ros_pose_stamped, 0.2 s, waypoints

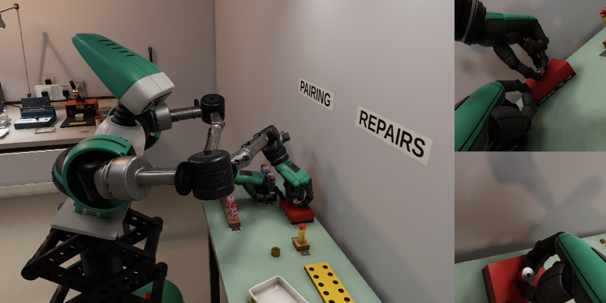R 625 -94 848, 0 -1 -100, 80 -60 1, 17, tips 13 31 123, 23 65 124, 6 62 123, -10 41 62, -21 39 57. L 534 -42 815, 41 -3 -91, -91 3 -41, 0, tips 33 -78 95, 29 -110 121, 5 -40 64, -10 -38 59, -22 -38 54. Base. Camera 368 -998 1402, 5 92 -39, 100 -5 -1
right_pose: {position: {x: 0.6255, y: -0.0941, z: 0.8481}, orientation: {x: 0.895, y: 0.447, z: -0.003, w: 0.006}}
right_gripper: {position: 0.0173}
right_thumb: {thumb_x: 0.0129, thumb_y: 0.0312, thumb_z: 0.1231}
right_index: {index_x: 0.0227, index_y: 0.0647, index_z: 0.1237}
right_middle: {middle_x: 0.0058, middle_y: 0.0623, middle_z: 0.1228}
right_ring: {ring_x: -0.0098, ring_y: 0.0409, ring_z: 0.0625}
right_little: {little_x: -0.0212, little_y: 0.0389, little_z: 0.0569}
left_pose: {position: {x: 0.5342, y: -0.0420, z: 0.8149}, orientation: {x: -0.679, y: 0.704, z: -0.154, w: 0.139}}
left_gripper: {position: 0.0000}
left_thumb: {thumb_x: 0.0331, thumb_y: -0.0776, thumb_z: 0.0946}
left_index: {index_x: 0.0289, index_y: -0.1097, index_z: 0.1213}
left_middle: {middle_x: 0.0053, middle_y: -0.0400, middle_z: 0.0640}
left_ring: {ring_x: -0.0100, ring_y: -0.0375, ring_z: 0.0585}
left_little: {little_x: -0.0222, little_y: -0.0379, little_z: 0.0542}
base: {forward: 0.0000, left: 0.0000, turn_left: 0.000}

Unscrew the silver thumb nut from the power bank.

right_pose: {position: {x: 0.6266, y: -0.0939, z: 0.8486}, orientation: {x: 0.969, y: 0.247, z: -0.005, w: 0.009}}
right_gripper: {position: 0.0179}
right_thumb: {thumb_x: 0.0159, thumb_y: 0.0232, thumb_z: 0.1251}
right_index: {index_x: 0.0237, index_y: 0.0697, index_z: 0.1257}
right_middle: {middle_x: 0.0068, middle_y: 0.0703, middle_z: 0.1258}
right_ring: {ring_x: -0.0098, ring_y: 0.0399, ring_z: 0.0654}
right_little: {little_x: -0.0212, little_y: 0.0389, little_z: 0.0589}
left_pose: {position: {x: 0.5332, y: -0.0408, z: 0.8080}, orientation: {x: -0.680, y: 0.707, z: -0.142, w: 0.133}}
left_thumb: {thumb_x: 0.0331, thumb_y: -0.0775, thumb_z: 0.0946}
left_index: {index_x: 0.0268, index_y: -0.0955, index_z: 0.1251}
left_middle: {middle_x: 0.0053, middle_y: -0.0407, middle_z: 0.0638}
left_ring: {ring_x: -0.0099, ring_y: -0.0373, ring_z: 0.0587}
left_little: {little_x: -0.0220, little_y: -0.0379, little_z: 0.0542}
base: {forward: 0.0001, left: 0.0000, turn_left: 0.000}
